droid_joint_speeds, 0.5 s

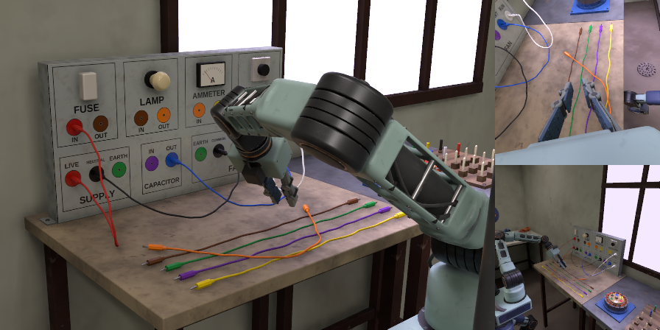R joints -93 55 -95 118 18 50 62, 452 2 96, 26 -64 -72, -92 -38 1, 24. Torso joints 221. Base. Camera -421 831 504, 74 -62 -28, -64 -77 2

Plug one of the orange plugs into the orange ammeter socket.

[0.55, -0.49, 0.32, 0.01, -0.09, -0.78, -0.66, 0.83, 0.000, 0.000, 0.000, 0.000]
